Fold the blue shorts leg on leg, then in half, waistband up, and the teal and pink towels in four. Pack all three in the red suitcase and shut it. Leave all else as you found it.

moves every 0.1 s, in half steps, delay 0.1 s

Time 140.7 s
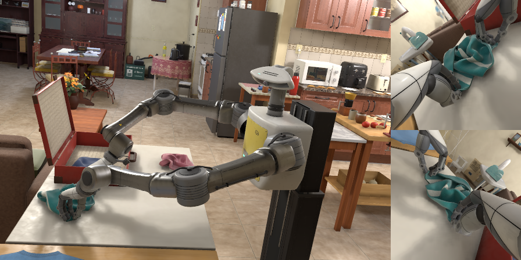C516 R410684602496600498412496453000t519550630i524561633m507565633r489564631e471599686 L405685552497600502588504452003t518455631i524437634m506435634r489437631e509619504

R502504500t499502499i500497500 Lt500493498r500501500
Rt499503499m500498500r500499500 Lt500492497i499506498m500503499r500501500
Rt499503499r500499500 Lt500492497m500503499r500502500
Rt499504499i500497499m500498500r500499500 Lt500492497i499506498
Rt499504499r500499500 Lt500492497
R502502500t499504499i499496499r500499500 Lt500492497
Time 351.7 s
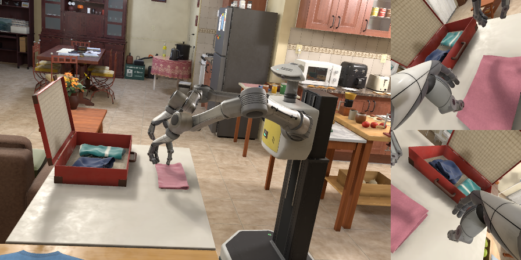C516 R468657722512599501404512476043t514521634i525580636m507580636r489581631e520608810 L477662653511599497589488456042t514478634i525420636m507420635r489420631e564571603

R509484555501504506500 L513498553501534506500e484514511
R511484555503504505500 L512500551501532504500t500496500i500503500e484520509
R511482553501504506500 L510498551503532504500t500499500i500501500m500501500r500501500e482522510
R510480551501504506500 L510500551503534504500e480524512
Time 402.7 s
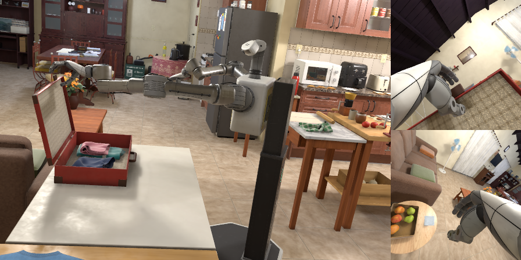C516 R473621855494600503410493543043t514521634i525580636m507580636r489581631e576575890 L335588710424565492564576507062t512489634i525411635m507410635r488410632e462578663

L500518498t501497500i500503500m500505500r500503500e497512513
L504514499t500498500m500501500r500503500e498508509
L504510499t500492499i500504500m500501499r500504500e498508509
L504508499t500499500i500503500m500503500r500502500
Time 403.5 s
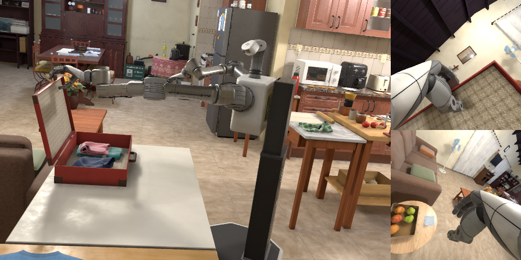C516 R473621855494600503410493543043t514521634i525580636m507580636r489581631e576575890 L334594710424564492564576507047t514478634i525416635m507415635r488418632e461580664

Lt499504500i500499500m500501500r500498500
Li500501501m500500501
hold
hold
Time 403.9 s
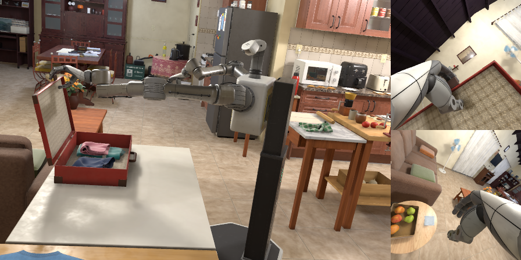C516 R473621855494600503410493543043t514521634i525580636m507580636r489581631e576575890 L334594710424564492564576507046t514478634i525415636m507418635r488418632e461580664

Li500505500
hold
Li500506499
hold
Li500506499
L504500499i500502500r500501500
L510498500t500496500i499503500m500502500r500505500
L518496500t500491499i499505499m500503499
L529492500t501487498i499508499m500504499
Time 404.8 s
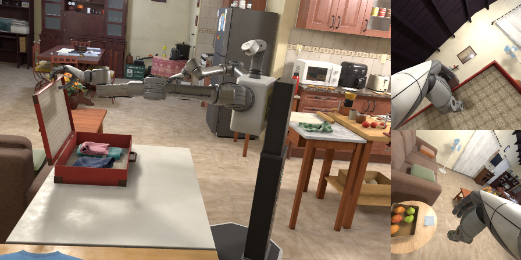C516 R473621855494600503410493543043t514521634i525580636m507580636r489581631e576575890 L334594710424564492564576507047t514480634i525417635m507418635r488418632e461580664

L535492501t500493499i500506500m500502500r500502499
L535494503t499506501i500502501m500500501r500498500
L535494503t499508502i500499501m500500501r500499500
L535494503i500504500
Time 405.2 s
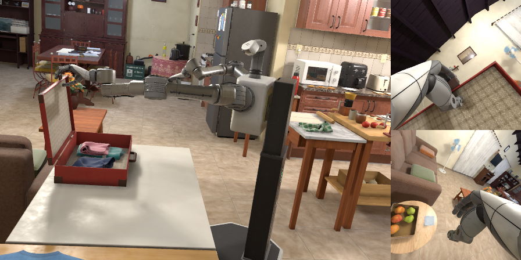C516 R473620855494600503410493543043t514521634i525580636m507580636r489581631e576575890 L340592711424564492564577507035t515471633i525418635m507421635r488421631e463578658

L535494501t500501501i500502500r500502500
L535494501t500495499i500504499m500501499r500505500e505490487
L535494503t500498500i500502500m500501500r500502500e506486489
L535494503t500500499i500505500r501500500
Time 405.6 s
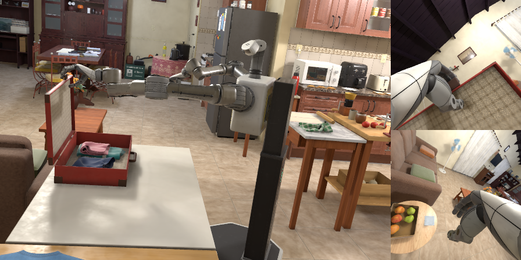C516 R473621855494600503410493543043t514521634i525580636m507580636r489581631e576575890 L347591712424564492564577507040t514476634i525418636m507422635r488422632e465576653

L535494503t500502500i500505500r500499500
L535496503i500506499
L535498503
L535500503i499503500
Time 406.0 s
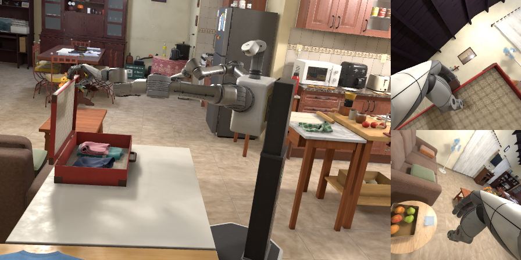C516 R473620855494600503410493543043t514521634i525580636m507580636r489581631e576575890 L355591713424564492564577507037t514476634i525422635m507422636r489422632e467574649

L535500503
L535500501
L535502501t500501500i500500499r500499500
L535504503i500499500
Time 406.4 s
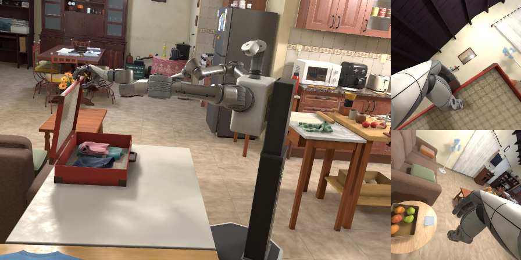C516 R473621855494600503410493543043t514521634i525580636m507580636r489581631e576575890 L362591713424564492564577507036t514476634i524425636m507422636r488422632e468574646

L533504503i500498500m500499500r500498500e502496498
L529506502t500502500i500496500m500498500r500498500
L525508503
L519508502t500502500i500497500m500498500r500498500
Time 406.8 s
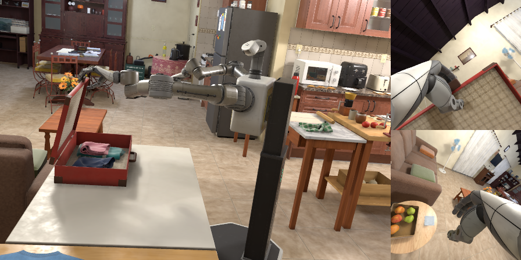C516 R473620855494600503410493543043t514521634i525580636m507580636r489581631e576575890 L368592714424564492564577507038t514477634i524423635m507422636r488421632e470573643

L512504500
L508502498
hold
hold
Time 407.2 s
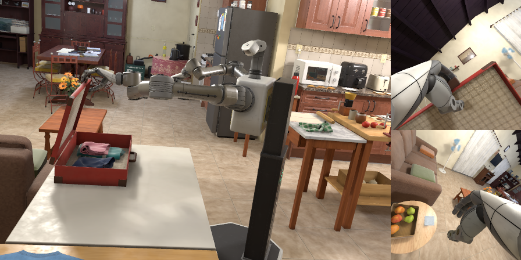C516 R473621855494600503410493543043t514521634i525580636m507580636r489581631e576575890 L371594714424564492564577507043t514479634i524419635m507419636r488419632e470574642

L502498500
Lt500501500
L510500500
L521504502t500502500i500498500m500498500r500499500
L531510502
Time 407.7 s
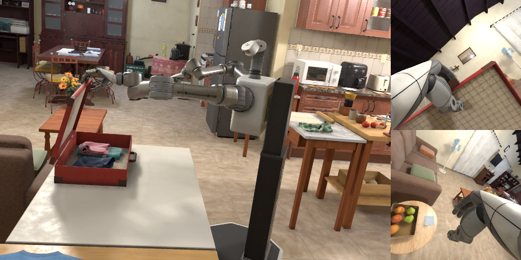C516 R473621855494600503410493543043t514521634i525580636m507580636r489581631e576575890 L372594715424564492564576507044t514479634i524419635m507419636r488419632e470574642

L539512502r500498500
L539514502t500501500
L540516504t500502500i500499500m500499499r500498500e500504500
L538518505i500498500m500498499e500502500
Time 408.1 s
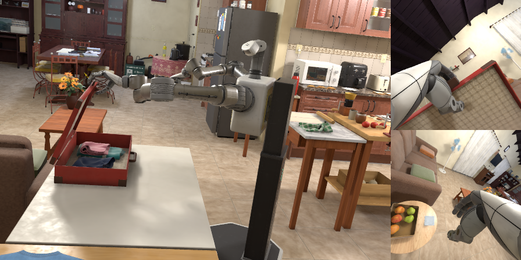C516 R473620855494600503410493543043t514521634i525580636m507580636r489581631e576575890 L379597715424564492564577507047t513481634i524418635m507417636r488417632e471575640

L538518505m500498500
L537520503t500502500i500498500m500498500r500498500
L537522503500498498500
L535522503t500502500i500498500m500499500
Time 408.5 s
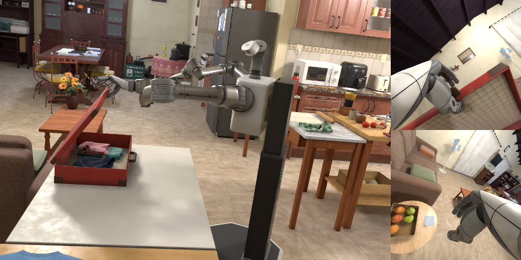C516 R473621855494600503410493543043t514521634i525580636m507580636r489581631e576575890 L388602716424564492564577507052t513484634i524415635m507415635r488415632e472576639

L533522503500500498500
L533524503499500496500
L535524501501500496500e499508504
L533524503t500499500e498508500
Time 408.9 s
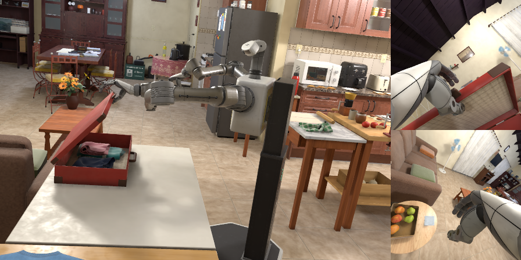C516 R473620855494600503410493543043t514521634i525580636m507580636r489581631e576575890 L395608717425566491565575507055t513486634i525414635m507415635r488414632e472579638

L533524503499500496500e497508505
L531526502499500496500t500498500
L531526502
L531528502501500496500
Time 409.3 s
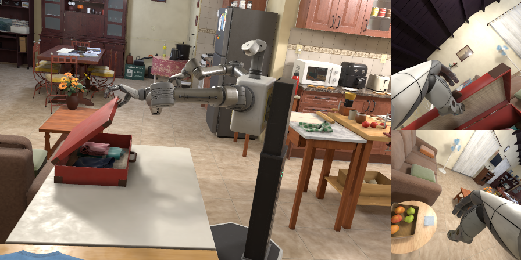C516 R473621855494600503410493543043t514521634i525580636m507580636r489581631e576575890 L402614718426567492567574507055t513485634i525414635m507415635r488414632e472581638

L531528504t500498500
L529528502
L529528502500500498500
L527530503499500496500t500498500
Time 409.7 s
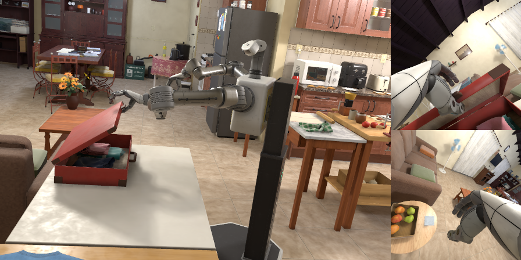C516 R473621855494600503410493543043t514521634i525580636m507580636r489581631e576575890 L408620718427568492568573508055t513485634i525414635m507415635r488414632e472585638

L527530503499500496500e494514511
L525526501
L521522502502500498500
L515518501t500498500
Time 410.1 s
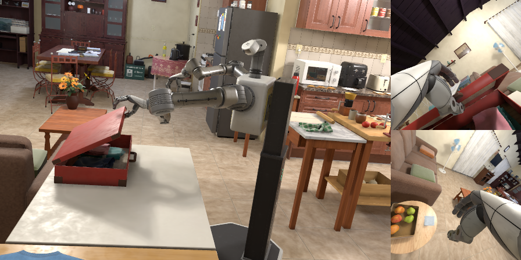C516 R473621855494600503410493543043t514521634i525580636m507580636r489581631e576575890 L413627719429570492569572507054t513485634i525414635m507415635r488414632e471588639

L510510500
L506506499500500498500
L504500499
hold
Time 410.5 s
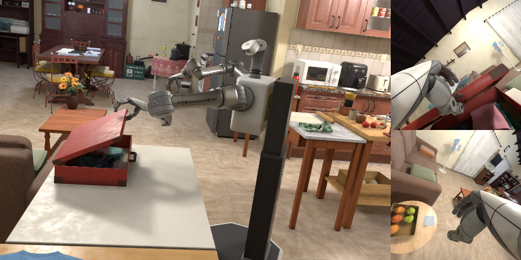C516 R473621855494600503410493543043t514521634i525580636m507580636r489581631e576575890 L414629719430571492570571508054t513484634i525414635m507415635r488414632e471591639

hold
L506504501
L510512500
L515520501500500498500
L518526500
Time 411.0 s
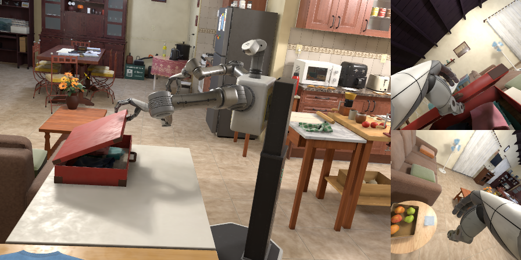C516 R473621855494600503410493543043t514521634i525580636m507580636r489581631e576575890 L415630719430571492570571508054t513484634i525414635m507415635r488414632e471592639

L518530500501500496500e496514511
L516530501
L516528501
L516528501500500498500
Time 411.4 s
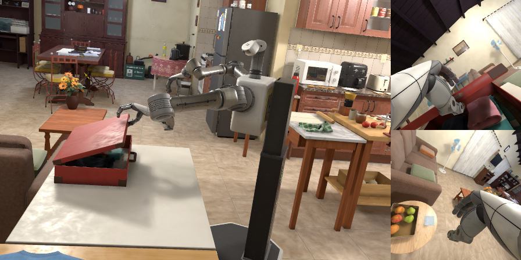C516 R473621855494600503410493543043t514521634i525580636m507580636r489581631e576575890 L418636720431572493572569508054t513484634i525414635m507415635r488414632e471595640

L516530501
L516532501501498496500
L515530501e498516509
L515530501500500498500
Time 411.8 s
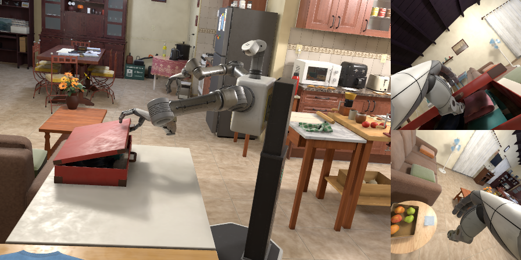C516 R473620855494600503410493543043t514521634i525580636m507580636r489581631e576575890 L422644720432573492573568508054t513484634i525414635m507415635r488414632e471600641

L512526500
L510522498500500498500
L508516498
L506512499
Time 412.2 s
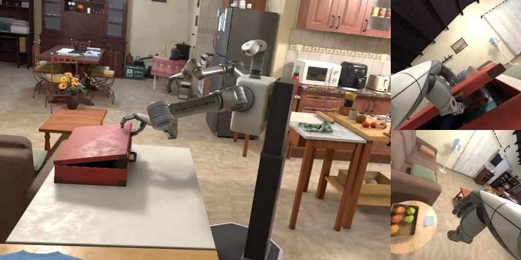C516 R473621855494600503410493543043t514521634i525580636m507580636r489581631e576575890 L424651720433574492573567508054t513484634i525414635m507415635r488414632e471604643

hold
hold
hold
L504502499
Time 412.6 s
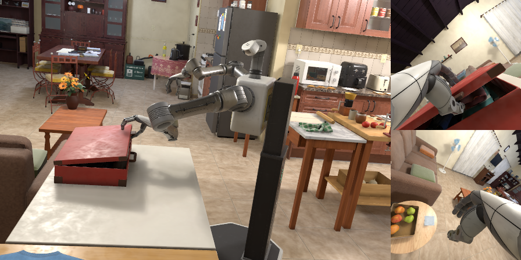C516 R473621855494600503410493543043t514521634i525580636m507580636r489581631e576575890 L424652720433574492574567508054t513484634i525414635m507415635r488414632e471605643

L506508501
L506514501
L506518499e499508504
L506520499t500499500e497506507
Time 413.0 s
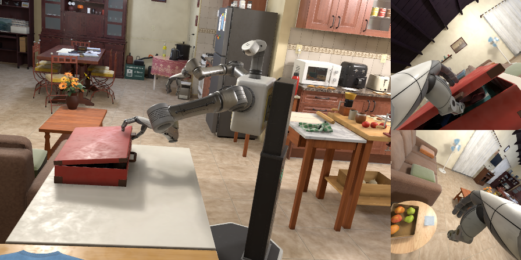C516 R473621855494600503410493543043t514521634i525580636m507580636r489581631e576575890 L425655720433574492574567508054t513484634i525414635m507415635r488414632e472607643

L506518499
L504520499
L504520499
L504518499
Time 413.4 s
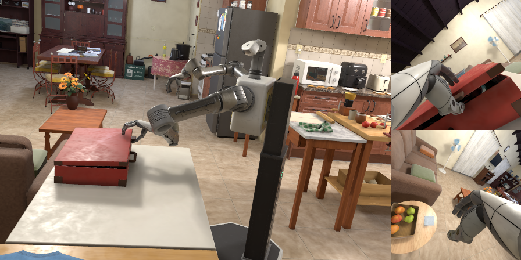C516 R473620855494600503410493543043t514521634i525580636m507580636r489581631e576575890 L426660720433574492574567508054t513484634i525414635m507415635r488414632e471609644

L504514499
L502510500
L502506500
hold
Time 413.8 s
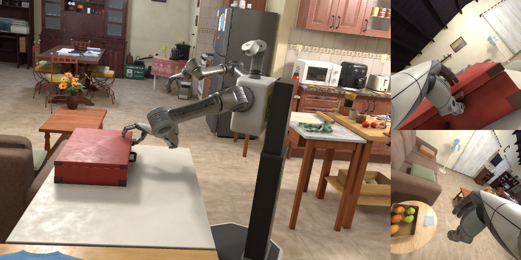C516 R473621855494600503410493543043t514521634i525580636m507580636r489581631e576575890 L426663720433574492574567508054t513484634i525414635m507415635r488414632e472611645

Lt500499500
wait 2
L502502498
L502506498
L502510500
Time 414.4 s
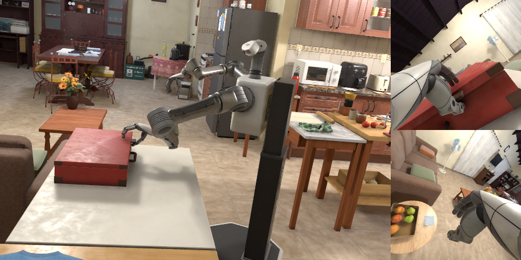C516 R473621855494600503410493543043t514521634i525580636m507580636r489581631e576575890 L426664720433574492574567508054t513484634i525414635m507415635r488414632e472612645

L502510500t500501500
L502508500
L500510498i500501500
L500510498
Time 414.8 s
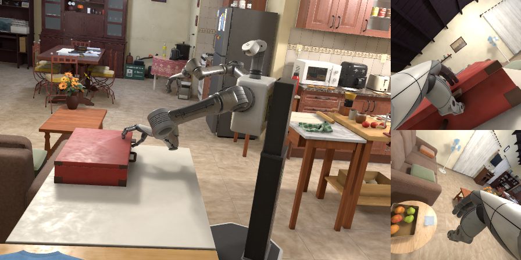C516 R473620855493600503410493543043t514521634i525580636m507580636r489581631e576575890 L426665721433574492573568508056t513484634i525413635m507412635r488414632e472613645

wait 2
Li501503500m500504501
Lm500505501
hold
Li500504500m499506501
hold
L500508498t500501500i500502500m500505500r500498500
L504502497501500494500m500505500
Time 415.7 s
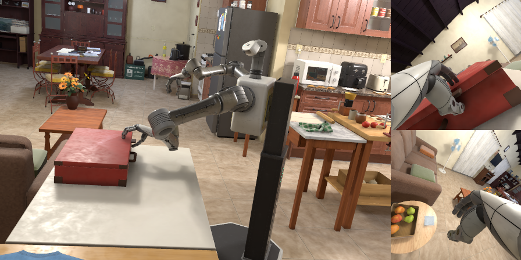C516 R473620855493600503410493543043t514521634i525580636m507580636r489581631e576575890 L426665721432573492573568508056t513485634i525413635m506412636r488414632e472614646

L512494498500500492500t500502500i500501500m500504500r500497500e498488498
L522486500502500489500t500502500i499500500m500503500e497484495
L533480501502500489500m500503499e498488492
L537478503502502487500t500503500i500496500m500497500r501498500e501490494
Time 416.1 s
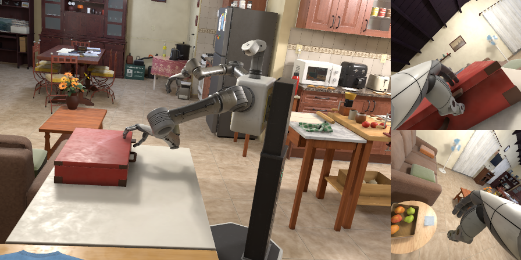C516 R473621855494600503410493543043t514521634i525580636m507580636r489581631e576575890 L429664721435576492575565509056t513486634i525414635m506414636r488411632e472612645

L539482500501502485500t500501500i500498500m500497500r501500500e501488494
L536484499501502485500t499503500i500496500m500494500r500497500
L536484499501502485500t500501500i500499500m500498500r500499500
L536480497501502485500t499504500i500496500m500495500r500496500
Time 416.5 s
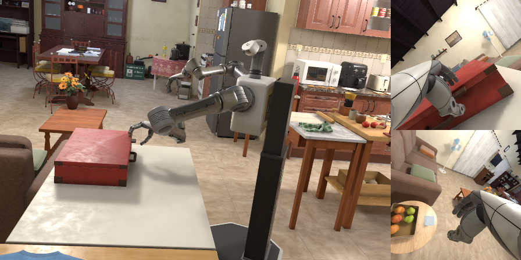C516 R473620855494600503410493543043t514521634i525580636m507580636r489581631e576575890 L437661721443582494582557508061t512488634i525410635m506411636r489410632e473610643

L536478495501504484500t500501500i500499500m500499500r500499500
L533476491501506484500t499504500i500496500m500496500r500496500
L531476490501508484500t500501500i500499500m500499500r500498500e505466476
L530474488501510484500t499504500i500495500m500495500r500495500e512472471
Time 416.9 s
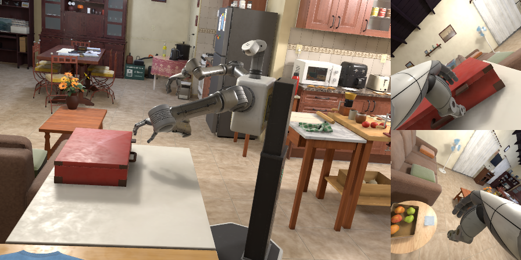C516 R473621855494600503410493543043t514521634i525580636m507580636r489581631e576575890 L445657720453588497588547506067t512491634i525407635m506407636r489407632e474606639

L529474494501512485500t500502500i500498500m500498500r500499500e538542457
L527478513502514489500t499505500i500495500m500495500r500496500e566642472
L516482499501506494500i500497500e596704492
L509484482499500496500e608702519
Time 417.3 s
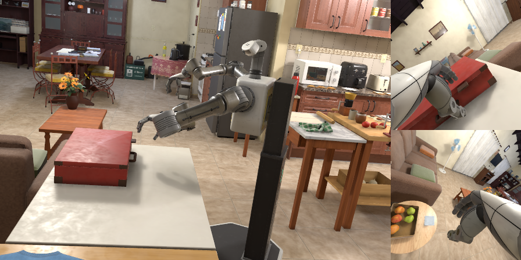C516 R473620855494600503410493543043t514521634i525580636m507580636r489581631e576575890 L451652721463593501593537498075t511495634i525403636m506403636r489403632e481616632

L508488478499500496500e605672542
L511486485499502496500t500502500i500498500m500498500r500498500e603664583
L512482487499504496500e614668640
L514480487499502494500e616652697
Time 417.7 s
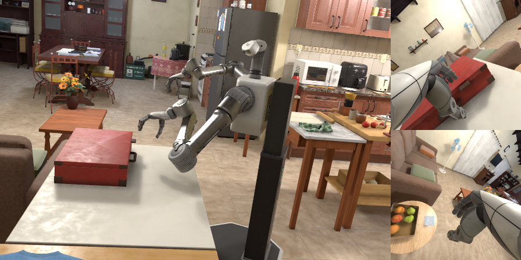C516 R473620855494600503410493543043t514521634i525580636m507580636r489581631e576575890 L453649718468595502595532496080t511497634i525401636m506401636r489401632e503654641

L515480485498502492500t500502500i500498500m500498500r500497500e604610738
L517478484496504493500e582558761
R497502496 L491502487496498501500 B500500500
hold
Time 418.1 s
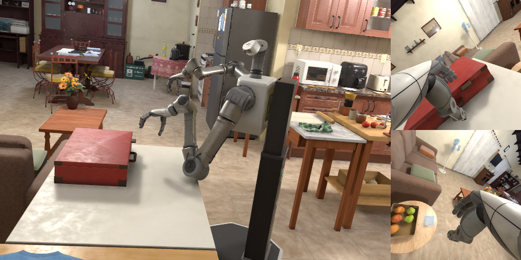C516 R473620855493600503410493543043t514521634i525580636m507580636r489581631e576575890 L455645716470595503595530494085t510500634i525398636m506398636r489398632e517672664

hold
hold
L499498496
R499494496
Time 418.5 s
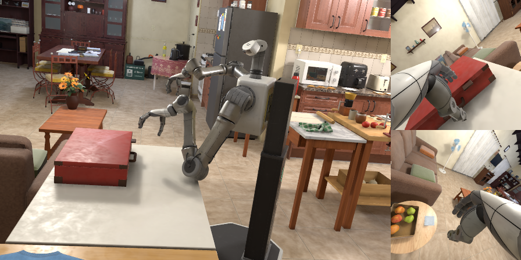C516 R473621855493600503410493543043t514521634i525580636m507580636r489581631e575575890 L454645715470595502595530494087t510500634i525398636m506398636r489397632e516672663

R499486496e500490500 L499490496e500488502
R502472498e500474500 L500474498e502474500
R504456499e500460500 L502458500e498458502
R506446499e498454498 L506446499e493454506
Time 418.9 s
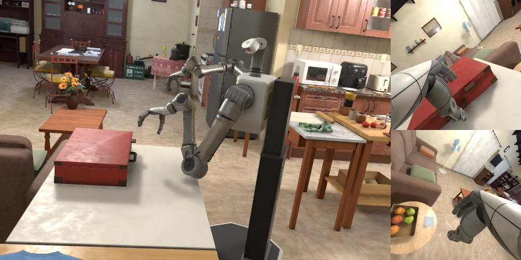C516 R472616854494600503410493543043t514521634i525580636m507580636r489581631e575573890 L453641715470596502595530494087t510500634i525398636m506398636r489397632e516669663

R504446497e496454499 L504444499e491454506
R502452498e494456499 L502450498e495454503
R500456498e496458499 L500456498e500456500
R500454498e496458499 L502456498e500456498
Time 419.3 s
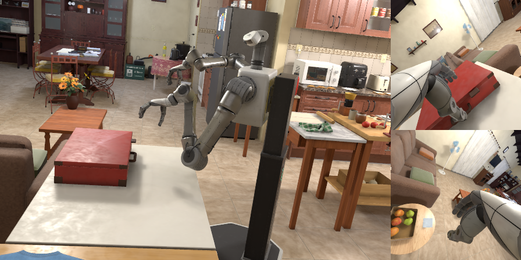C516 R473605855494600503410493543043t514521634i525580636m507580636r489581631e576562890 L454630715470595502595530494087t510500634i525398636m506398636r489397632e514660664

R502456498e496460499 L502458498e502458498
R504458497e496460499 L502460498e504458497
R504468497e496464501 L502468498e513462493
R502482498e496480499 L502484498e511476494
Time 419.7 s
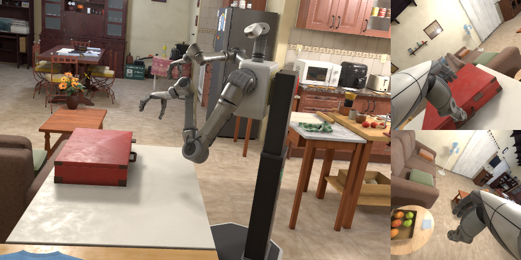C516 R473596855493600503410493543043t514521634i525580636m507580636r489581631e576553890 L454621715470595502595530494087t510500634i525398636m506398636r489397632e515650664

hold
hold
hold
hold
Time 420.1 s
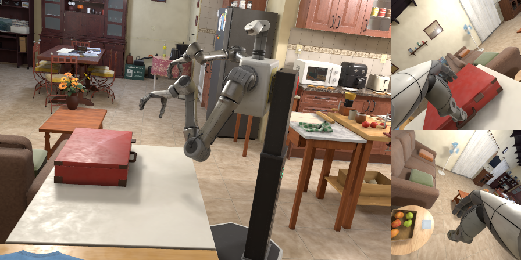C516 R473596855494600503410493543043t514521634i525580636m507580636r489581631e575550890 L454620715470596501595530494087t510500634i525398636m506398636r489397632e516647663

hold
hold
hold
hold
hold
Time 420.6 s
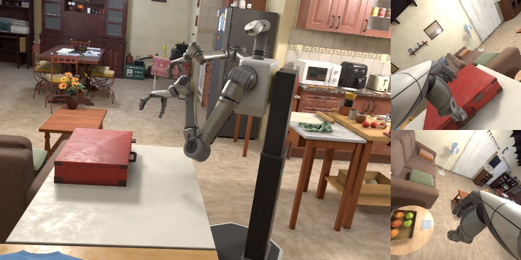C516 R473595855494600503410493543043t514521634i525580636m507580636r489581631e576550890 L454620715470595502595530494087t510500634i525398636m506398636r489397632e516647663

hold
hold
hold
hold
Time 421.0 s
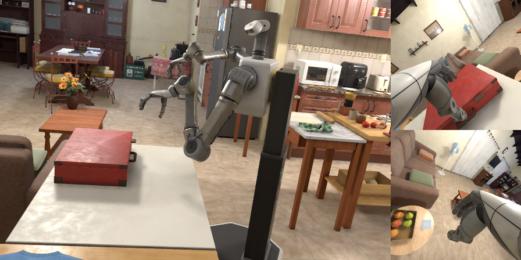C516 R473595855494600503410493543043t514521634i525580636m507580636r489581631e576550890 L454620715470596502595530494087t510500634i525398636m506398636r489396632e516647663

hold
hold
hold
hold
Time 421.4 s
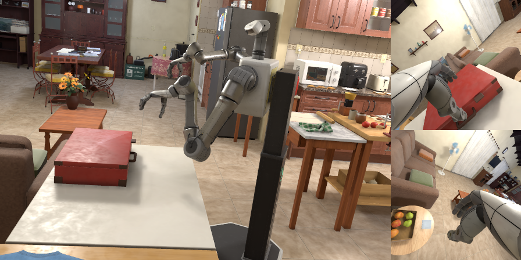C516 R473595855494600503410493543043t514521634i525580636m507580636r489581631e576550890 L454620715470596502595530494087t510500634i525398636m506398636r489397632e516647663

done
